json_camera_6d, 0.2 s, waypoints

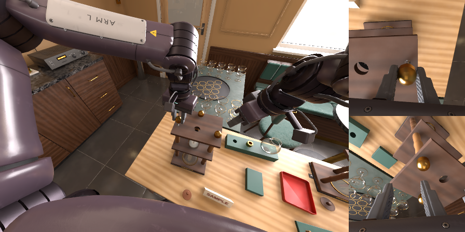R 211 18 389, -13 38 91, -92 31 -26, 40. L 17 12 470, 0 66 75, -90 -33 29, 26. Base. Head 11 49. Camera 745, 0 -65 -76
{"right": {"position": [0.211, 0.018, 0.389], "rotation": [0.380, 0.872, -0.309, -0.915, 0.306, -0.262], "gripper": 0.040}, "left": {"position": [0.017, 0.012, 0.470], "rotation": [-0.440, 0.675, -0.592, -0.898, -0.331, 0.291], "gripper": 0.026}, "base": [0.000, 0.000, 0.000], "head": [0.195, 0.854]}

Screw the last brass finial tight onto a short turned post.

{"right": {"position": [0.211, 0.018, 0.389], "rotation": [0.381, 0.872, -0.309, -0.915, 0.307, -0.262], "gripper": 0.040}, "left": {"position": [0.016, 0.016, 0.474], "rotation": [-0.443, 0.676, -0.590, -0.897, -0.333, 0.292], "gripper": 0.000}, "base": [0.000, 0.000, 0.000], "head": [0.195, 0.853]}
